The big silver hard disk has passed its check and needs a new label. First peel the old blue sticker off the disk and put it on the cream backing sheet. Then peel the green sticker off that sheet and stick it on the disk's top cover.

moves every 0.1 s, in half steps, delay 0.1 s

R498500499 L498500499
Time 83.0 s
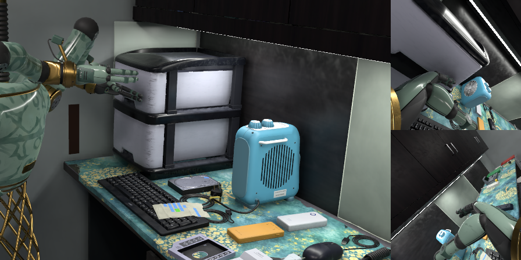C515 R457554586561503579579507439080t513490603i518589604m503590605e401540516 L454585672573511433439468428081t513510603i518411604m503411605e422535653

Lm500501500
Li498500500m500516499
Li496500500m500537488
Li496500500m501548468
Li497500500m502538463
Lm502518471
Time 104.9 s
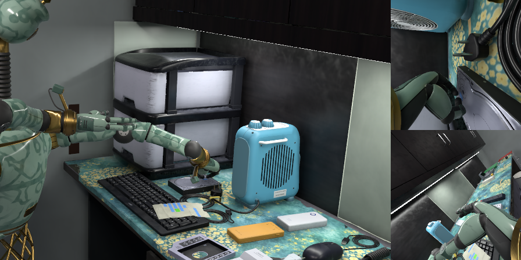C515 R457584586561504579579508439080t513490603i518589604m503590605e401569516 L518654675475574562409503459001t514472589i516453591m506463555e452607640

Lt500497501i500502501m499500508
Lt500496501i500504501
Lt500496501
Lt500496500m500500502
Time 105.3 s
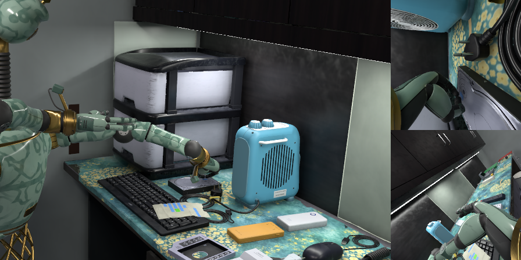C515 R457584586561504579579508439080t513490603i518589604m503590605e401569516 L518653675475574562409503459000t515469591i516457592m505464562e452607640

Lt500496500
Lt500495500
Lt500499499i500503498
L491496498t500501499i500501499
L491492498t500505499i499495499
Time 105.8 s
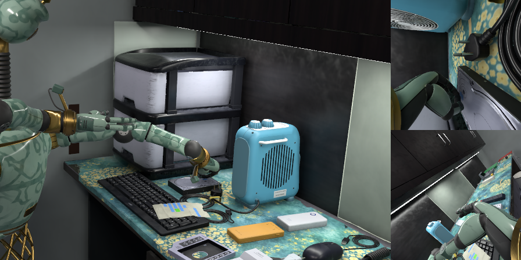C515 R457584586561504579579508439080t513490603i518589604m503590605e401569516 L518653675475574562409503459000t514466591i516457592m505464562e452607640

L493490498506502501500t500509500i499489500
L493492498514506505500t500509501i498488500
L491494496518510508500t500507500i499491500
L491494496521512509500
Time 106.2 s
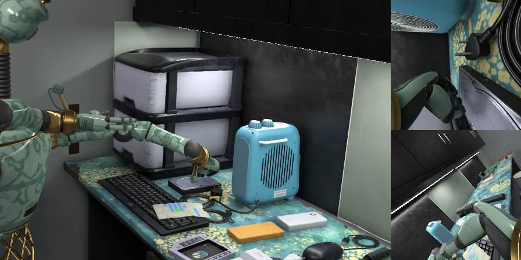C515 R457584586561504579579508439080t513490603i518589604m503590605e401569516 L517652675475571566408504461005t514473591i515448592m505464562e452607639

L493494498516508506500
hold
L493498498502500500500
hold
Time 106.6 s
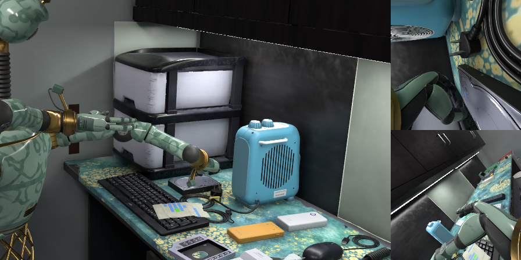C515 R457584586561504579579508439080t513490603i518589604m503590605e401569516 L517651675476562575406503467010t514477590i514444592m505464562e453606638

hold
L493506498
L493518496
L493520496500498500500
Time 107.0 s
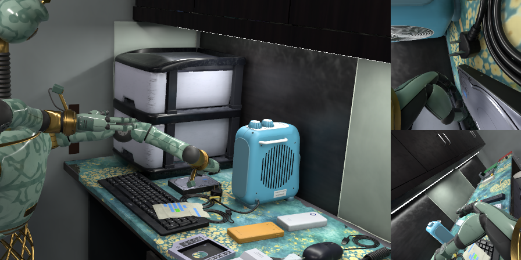C515 R457584586561504579579508439080t513490603i518589604m503590605e401569516 L517652674476562575406504467010t514477590i514444592m505464562e453607637

L493516498
L492510500
hold
Lt502501501i500501500
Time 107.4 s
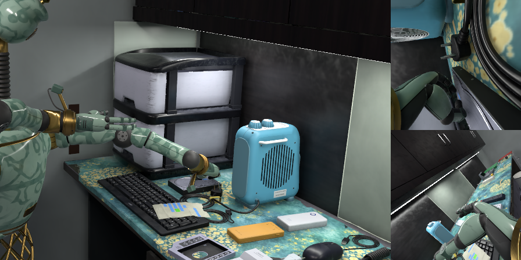C515 R456584586561503579579507439080t513490603i518589604m503590605e401569516 L517654674475561575406504466010t513476590i514443591m505464562e453610637

hold
hold
Lt502496501i501505500
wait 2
Li501505500
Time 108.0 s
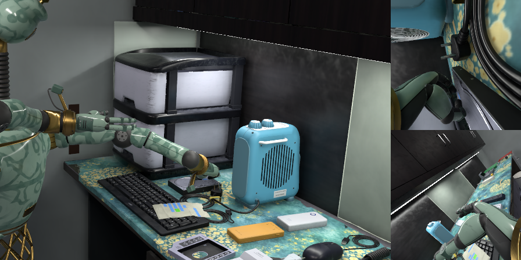C515 R456584586561503579579508439080t513490603i518589604m503590605e401570516 L517654674475561575406504466007t513474590i514445592m505464562e453610637

Li501505500
Lt501504500
Lt501502500i500502499
Lt502499499i501504498m500500498
Lt502495498i501506497m500500497
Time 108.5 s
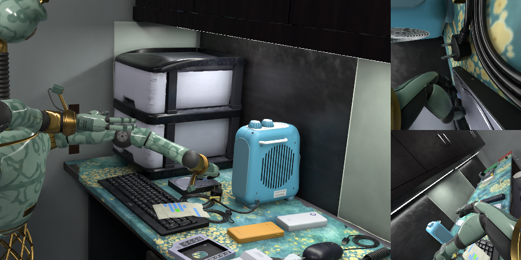C515 R457584586561503579579508439080t513490603i518589604m503590605e401570516 L517654674475561575406504466006t513474590i515447591m505464562e453610637

hold
Lt501495498i501507497m500500497
Lm500500497
Lt501497499
Lm500500497
Li501508497
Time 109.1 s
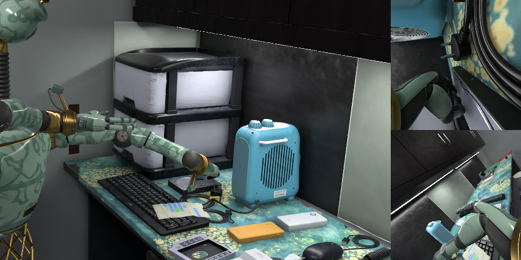C515 R457584586561503579579508439080t513490603i518589604m503590605e401570516 L517654674475562575406504466003t514471589i515448591m505464557e453610637

Lt501496499m500500497
hold
Lt502494498i502510496
Lm500499499
Lt502493497i502511495m500499499
hold
Lm500499499
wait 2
Lt502492496i503512494
Lt502491496i503513494
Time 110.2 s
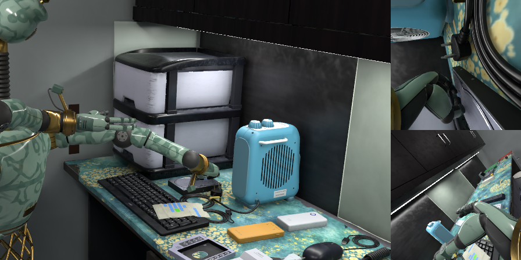C515 R457584586561503579579508439080t513490603i518589604m503590605e401570516 L517654674475561575406504466003t514471589i515448591m505462553e453610637

hold
Lt501493497i500509496
Lt500494498i499506498
hold
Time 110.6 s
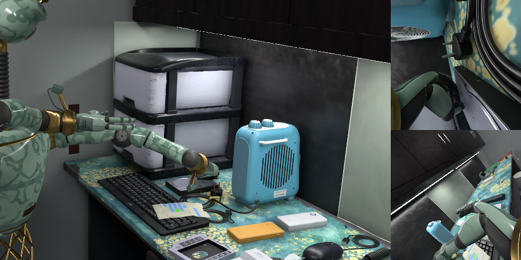C515 R456584586561503580579507439080t513490603i518589604m503590605e401570516 L517654674476562575406505466000t516466587i518456588m505462553e453610637

Lt501493498i500507498
Lt501493497
L497500503500500500500t502492497i502508497
Lt502492496i502508496
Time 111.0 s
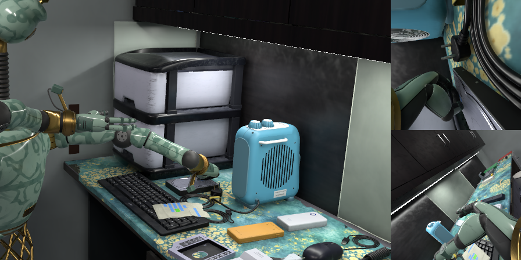C515 R457584586561503579579508439080t513490603i518589604m503590605e401570516 L517654674475562575406504466000t515465588i516457589m505462552e453610636

L495502503t502491496i502509496
Lt502491495i502508495
hold
Li502508495
hold
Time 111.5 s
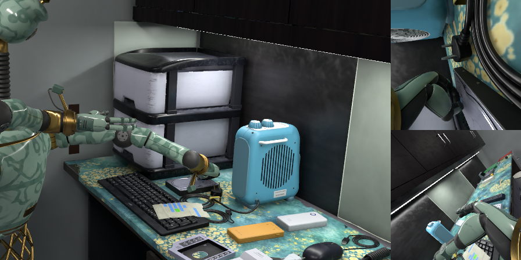C515 R457584586561503579579508439080t513490603i518589604m503590605e401569516 L517654674475562575406504466000t514465589i516457590m505462552e453610636

L492500502i502508496
Lt502491496
hold
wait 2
L494494501t502492496
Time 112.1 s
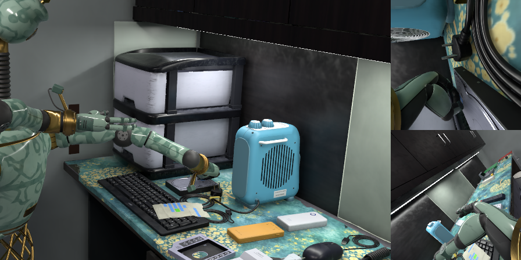C515 R457584586561503579579508439080t513490603i518589604m503590605e401569516 L517654674475562575406504466000t514465589i516457590m505462552e453609637

L492490500t501498498i501502498m500500502
L487488499502494500500t500506500i499492500m500500504
L483486496505490497500t500511502i498487501m500501509
L484490496503492497500t500511503
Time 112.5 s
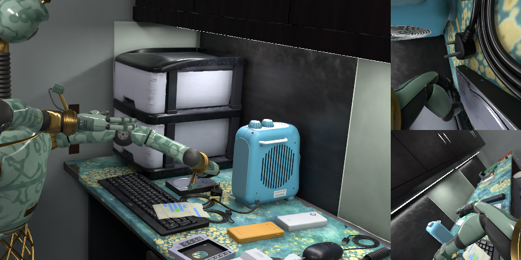C515 R457584586561504579579508439080t513490603i518589604m503590605e401569516 L517652674473561575407505463000t515467589i516454590m505462555e453609637

Lt500508501m500502504
Lm500500503
hold
hold
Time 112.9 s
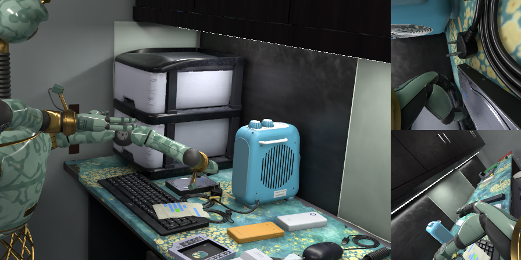C515 R457584586561504579579508439080t513490603i518589604m503590605e401569516 L516652674472560575408506461010t515477591i514444592m505464562e453609636

hold
L491498498
L489500499
hold
hold
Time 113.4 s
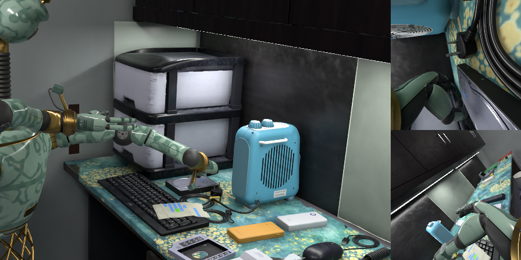C515 R457584586561504579579508439080t513490603i518589604m503590605e401569516 L516652674472560575408506461011t515477591i514444592m505463563e453608636

L494498499
hold
L493498496
L492500492
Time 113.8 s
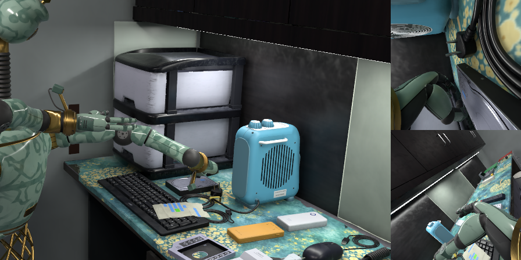C515 R457584586561504579579508439080t513490603i518589604m503590605e401569516 L516652674472561575408506461011t515477591i514444592m505463563e453608636

L492504492
L493510496
L493512498
L494512499
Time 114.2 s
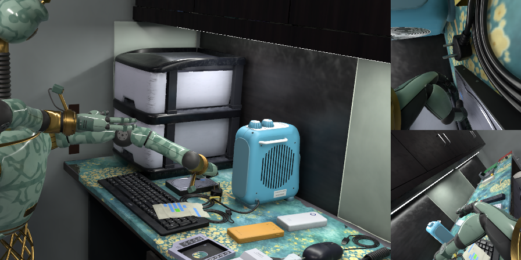C515 R457584586561504579579508439080t513490603i518589604m503590605e401569516 L515654673472560575408506461011t514477590i514444592m505463563e453610635

L492510500
hold
hold
Lt503501501
Lt503502501
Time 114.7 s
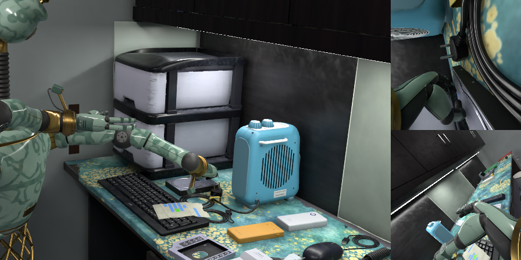C515 R456584586561503579579508439080t513490603i518589604m503590605e401570516 L515654672472560575408506461010t513476589i514444591m505463563e453610635

Lt503496501i501505500
Lt502496501
hold
Li501505500
Li501505500
Lt502502500
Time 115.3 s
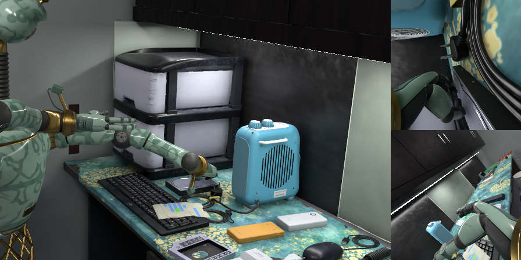C515 R456584586561503579579508439080t513490603i518589604m503590605e401570516 L515654672472560575408506461005t513473590i515447592m505463563e453611635

L494508501t501504500i500506500
hold
Li501506500
Li501506499
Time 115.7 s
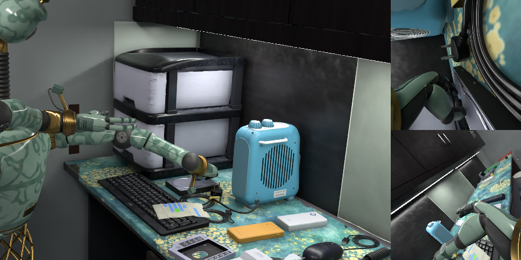C515 R457584586561503579579508439080t513490603i518589604m503590605e401570516 L516654672473560575408507461006t514475590i515450593m505463563e453611635

Lt501499500i501503498
Lt501496499i501505497m500500498
Lt501493498i501508495m500500497
Li502509496
Lm500500497
Lm500500497
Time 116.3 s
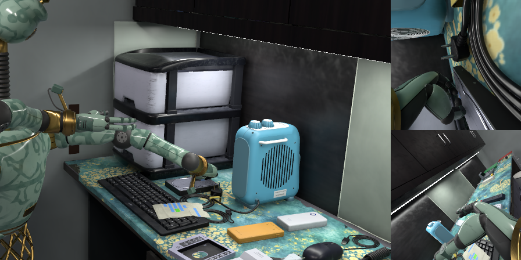C515 R456584586561503579579508439080t513490603i518589604m503590605e401570516 L515654672473560575408507461004t514473590i515450592m505463560e453611635

Lt501495498
Lm500500497
hold
hold
Lt501492497i501510495m500500498
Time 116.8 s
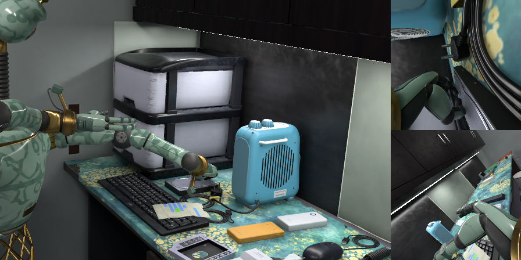C515 R456584586561503579579508439080t513490603i518589604m503590605e401570516 L515654672472560575408507461004t514474590i516451592m505463556e453611635

Li502511494m500500498
Lt502490496m500500498
Lm500499498
hold
hold
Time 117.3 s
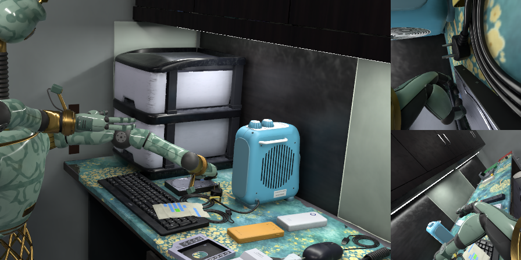C515 R456584586561503580579508439080t513490603i518589604m503590605e401570516 L515654673473560575408507461005t514474591i518451592m505462553e453611635

hold
hold
L497510503
hold
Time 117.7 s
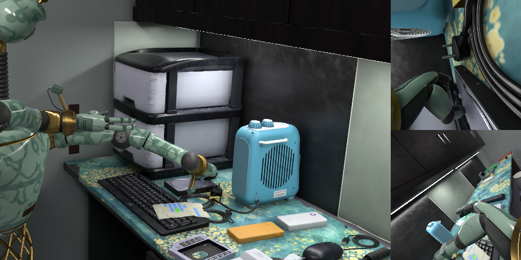C515 R457584586561503579579508439080t513490603i518589604m503590605e401570516 L515654672473560575408507461000t515468588i518458588m505462553e453611635

L494504501t501495498i500505499
hold
L494502501
L492500502t501494498i501506498
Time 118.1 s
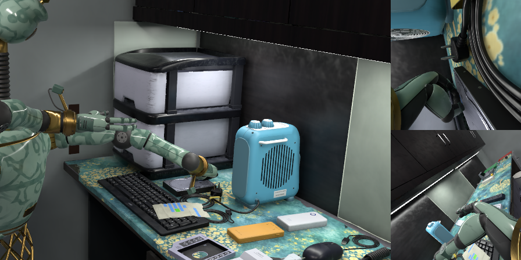C515 R457584586561503579579508439080t513490603i518589604m503590605e401570516 L516654672472560575408506461000t515468588i517459589m505462553e453611635

L492500502t501493497i501507497
L492498502t501492497
L492498502i501507496
Lt501491496i501508495
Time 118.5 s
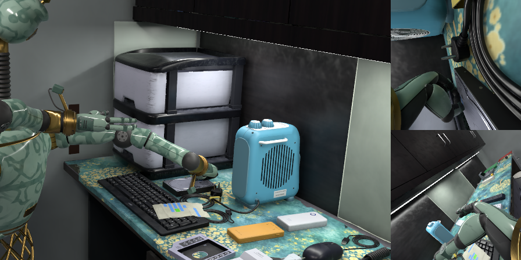C515 R457584586561504579579508439080t513490603i518589604m503590605e401569516 L516654672472561575408506461000t515468589i517459590m505462553e453610635

Lt501494498i501505498
Lt501493497i501506497
hold
L494498499t501492496
L494494499t501496498i501501498m500500502
L491490498t500504500i499492500m500501504
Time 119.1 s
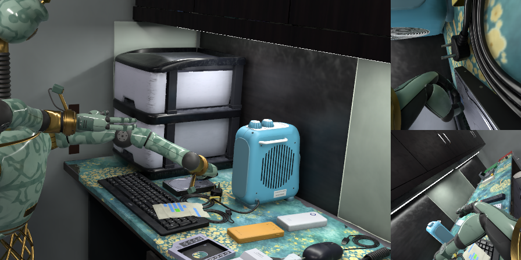C515 R457584586561504579579508439080t513490603i518589604m503590605e401569516 L516654673472561575408506461000t514467590i516459591m505462553e453609635

L486486495503498503500t500509502i498486501m500502507
L482484494503496505500t500510502i498487501m500501507
L484490496t500507501m500500506
L489496499
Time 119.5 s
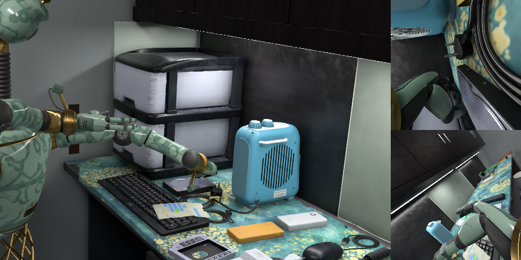C515 R457584586561504579579508439080t513490603i518589604m503590605e401569516 L514652672470559575409504460005t514474591i515448591m505464559e453608635

L492498500
hold
L493498498500502500500
L491500496500510500500
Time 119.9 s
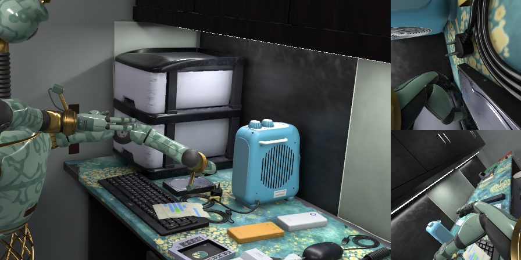C515 R457584586561504579579508439080t513490603i518589604m503590605e401569516 L514651672469559575409504459010t514477591i515445591m505463562e453607635

L491502496500518500500
L488502495500522500500
L490504494500522498500
L493508496500514500500
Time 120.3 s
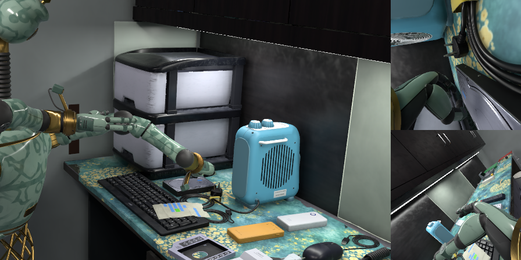C515 R457584586561504579579508439080t513490603i518589604m503590605e401569516 L513652671478559578405504470010t514477591i515445591m505463562e451599637

L493512498
L496514499
L496512499
L496508499
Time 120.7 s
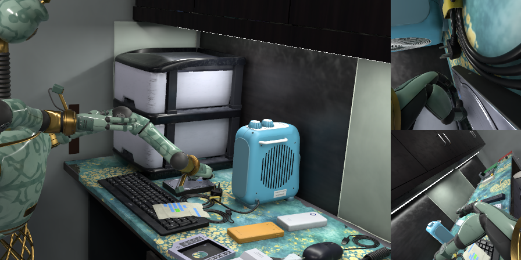C515 R457584586561503579579508439080t513490603i518589604m503590605e401569516 L513654671483559579403504476010t514477591i515445591m505463562e451597638

hold
Lt503501500
Li500500501
Lt503497501i500504501
Lt502496501
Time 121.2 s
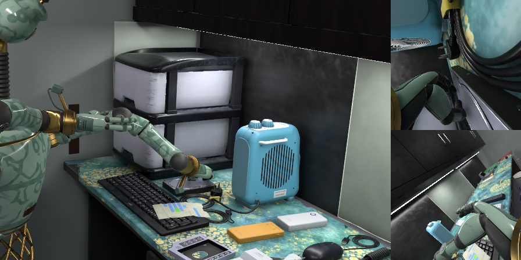C515 R456584586561503579579508439080t513490603i518589604m503590605e401570516 L513654671483559579403504476010t513476590i514445591m505463562e451598637

Li501505500
Li501506500
Lt502498500
Li500503500
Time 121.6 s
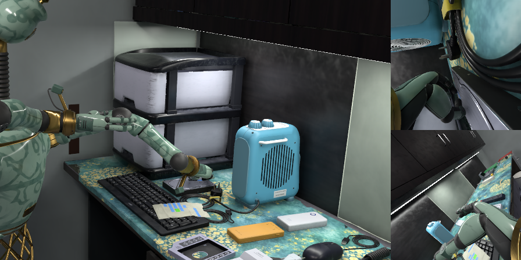C515 R457584586561503579579508439080t513490603i518589604m503590605e401570516 L513654671483559579403504476004t513472591i515448593m505463562e451598637

Lt501502499i500502498
Lt501499498i501505497m500500499
Lt502497498i502507496m500500497
Lt501496498i501508496
Lt501496499i501508497m500500497
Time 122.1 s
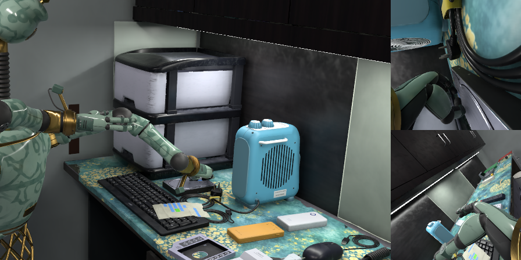C515 R457584586561503579579508439080t513490603i518589604m503590605e401570516 L513654671483559579403504476003t514472589i515448591m506463560e451598637

Lm500500497
hold
Lm500500497
Lt501496498
hold
Li501509496m500500498
Lt502495498i502510496m500500498
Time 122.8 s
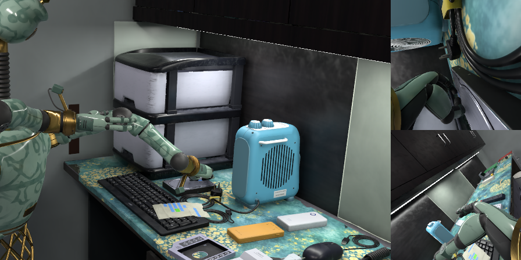C515 R457584586561503579579508439080t513490603i518589604m503590605e401570516 L513654671483559579403504476003t514471589i515448592m506463554e451598637

Lt501493497i502511495m500500498
Lm500499498
Li502512495
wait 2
Lt502491496i503513493
hold
L494506499t502490495i503514492
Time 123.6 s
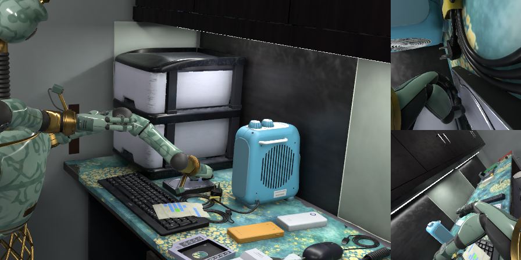C515 R456584586561503579579507439080t513490603i518589604m503590605e401570516 L513654671483559579403505476000t515466587i518456589m506462553e451598638

L494506499t501495498i499507497
Lt500504504i497494505m500501507
L496500501500500500500t500504504i499494504
Lt500504503
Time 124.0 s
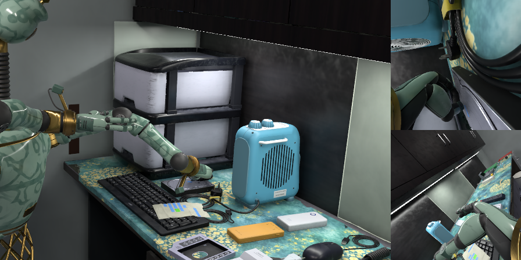C515 R457584586561503579579508439080t513490603i518589604m503590605e401570516 L513654671483559579403504476000t515466588i516456590m506463556e451598638

hold
L496500501t500502501i499497501m500500502
hold
Li499498501m500500502
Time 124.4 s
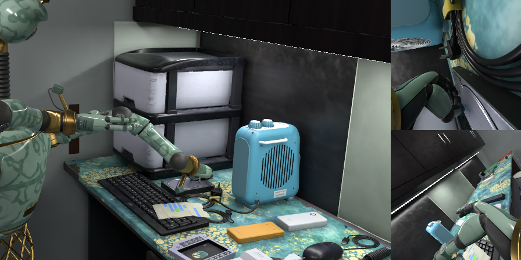C515 R457584586561503579579508439080t513490603i518589604m503590605e401570516 L513654671483559579403504476000t514469590i515451592m506463560e451597638

Lt501501501
Lm500500502
Lt501504501i499497500
L496496501t501510502i499491500
L496488499t501512502i499493499
L471482482500500498500t501511501i500496499
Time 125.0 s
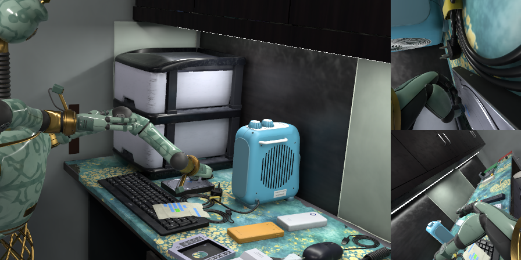C515 R457584586561504579579508439080t513490603i518589604m503590605e401569516 L513654671483559579403504476008t515474591i514445592m506463563e451596638

L442480465497500497500t499502499i500500499
L449484469t499498499i500501500
L476492485t499496499
hold
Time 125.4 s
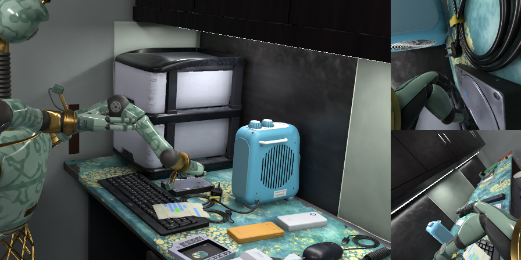C515 R456584586561503579579507439080t513490603i518589604m503590605e401569516 L505650666484560578403505476013t514479591i514444591m506463563e447587637

hold
L498500500
hold
hold
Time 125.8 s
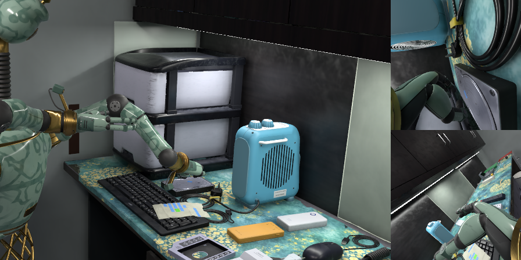C515 R457584586561504579579508439080t513490603i518589604m503590605e401569516 L505651666484560578403505476011t514477591i514444592m506463563e447588637

L500498498
hold
hold
L498498499
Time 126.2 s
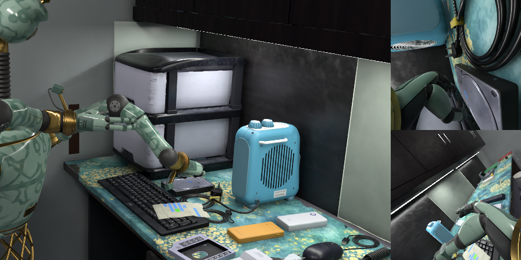C515 R457584586561503579579508439080t513490603i518589604m503590605e401569516 L505650666484560578403505476011t514477591i514444592m506463563e447588636

hold
L496498499500506500500
L496498501498520500500
L494500501496530499500
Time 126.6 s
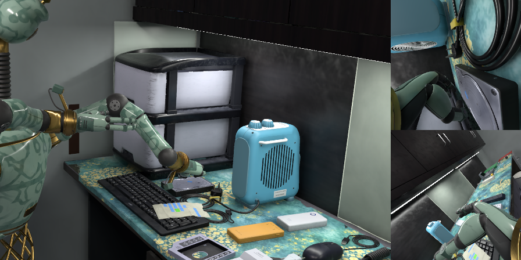C515 R457584586561504579579508439080t513490603i518589604m503590605e401569516 L505650666489561579402504483011t514477591i514444592m506463563e446586638

L495500503496532499500
L495502503496534499500
L495502503496534499500
L495502503498534500500
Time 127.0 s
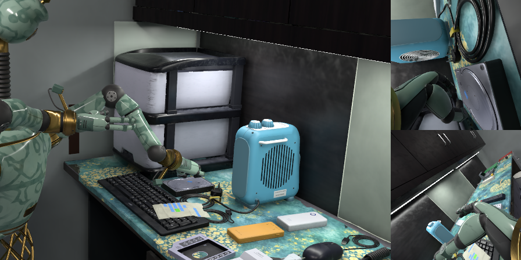C515 R457584586561504580579507439080t513490603i518589604m503590605e401570516 L505651667510563577400505508011t514477591i514444592m506463563e442581644

L496500501498534500500
L496500501496528499500
L496500501498514499500
L496500499500504500500
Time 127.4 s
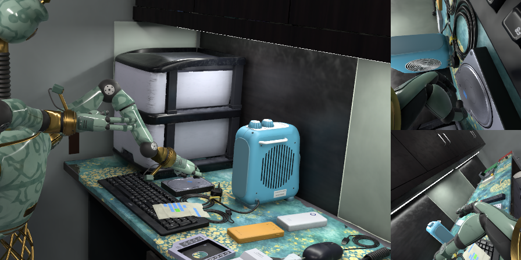C515 R457584586561504580579507439080t513490603i518589604m503590605e401570516 L506651667524565572404506527011t514477591i514444592m506463563e439579651

hold
hold
hold
L496508499
